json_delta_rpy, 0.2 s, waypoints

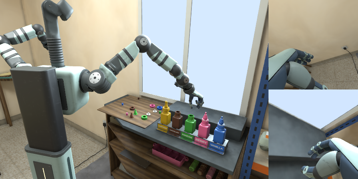R 323 -698 156, 0 1 -100, 43 -90 0, 27, tips 12 20 105, 20 59 105, 5 59 105, -9 34 55. L 441 329 394, 0 0 -100, -99 -17 0, 81, tips 13 10 103, 18 -89 104, 3 -89 105, -11 -90 102. Base. Camera -691 -614 593, 91 26 -32, 27 -96 -2

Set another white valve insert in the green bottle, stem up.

{"right": {"position": {"x": 35.1, "y": 37.1, "z": -6.3}, "rotation": {"roll": 0.0, "pitch": 0.0, "yaw": 1.7}, "thumb": {"thumb_x": 0.2, "thumb_y": -0.6, "thumb_z": 0.0}, "index": {"index_x": 0.0, "index_y": 0.7, "index_z": 0.0}, "middle": {"middle_x": 0.0, "middle_y": 0.1, "middle_z": 0.0}, "ring": {"ring_x": 0.0, "ring_y": 0.0, "ring_z": 0.1}}, "left": {"position": {"x": -0.2, "y": 0.0, "z": 0.0}, "rotation": {"roll": -0.1, "pitch": 0.0, "yaw": 0.0}}, "base": {"forward": 0.0, "left": -0.1, "turn_left": 0.0}}
